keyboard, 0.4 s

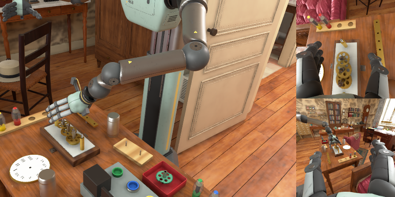R -535 434 1332, 35 7 -93, -93 -8 -35, 126, tips 0 -75 145, 23 74 147, 0 74 147, -23 74 147. L -250 674 937, -59 74 33, 70 26 66, 121, tips 0 71 145, 23 -69 147, 0 -68 147, -23 -69 147. Base. Camera 791, 5 52 85, 99 -10 0

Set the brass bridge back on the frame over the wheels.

L> d9 f4 w36 k26 e35 j4 x29 thumb 0 -9 0 index 0 14 0 middle 0 14 0 ring 0 14 0
